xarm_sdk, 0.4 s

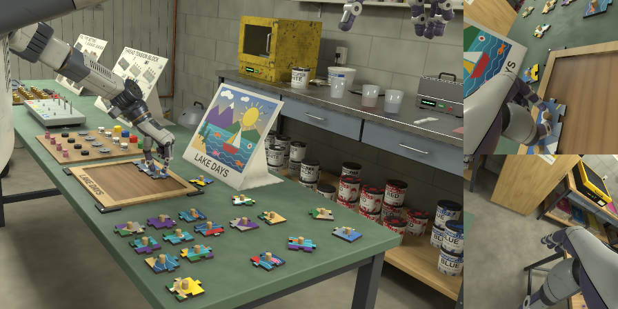R 607 -13 468, 0 0 -100, 100 0 0, 96, tips 15 -12 123, 21 106 124, 4 106 125, -13 107 122, -28 104 102. L 394 654 29, 3 -1 -100, -87 49 -3, 10, tips 15 -28 125, 16 -61 126, 7 -44 67, -10 -42 60, -21 -40 54. Camera 247 -568 478, 27 91 -31, 96 -26 7
right.set_servo_cartesian([607.2, -13.3, 468.5, -180.0, 0.0, 90.0])
right.set_gripper_position(850)
right.move_thumb(15.0, -12.0, 123.1)
right.move_index(21.1, 105.6, 124.2)
right.move_middle(4.0, 106.3, 125.3)
right.move_ring(-12.5, 106.7, 121.6)
right.move_little(-28.1, 104.4, 102.2)
left.set_servo_cartesian([393.8, 653.7, 28.8, -178.1, 0.2, -119.3])
left.set_gripper_position(87)
left.move_thumb(15.2, -28.0, 124.6)
left.move_index(16.0, -61.5, 126.0)
left.move_middle(6.5, -44.3, 67.0)
left.move_ring(-10.1, -41.8, 59.5)
left.move_little(-21.5, -40.3, 54.0)

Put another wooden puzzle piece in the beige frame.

right.set_servo_cartesian([607.2, -13.4, 468.5, -180.0, 0.0, 90.0])
left.set_servo_cartesian([430.9, 637.5, 61.0, -179.1, -0.2, -112.9])
left.set_gripper_position(161)
left.move_thumb(15.2, -24.1, 124.4)
left.move_index(15.6, -69.2, 125.5)
left.move_middle(6.5, -44.2, 69.9)
left.move_ring(-10.1, -41.8, 63.9)
left.move_little(-21.7, -39.4, 58.8)
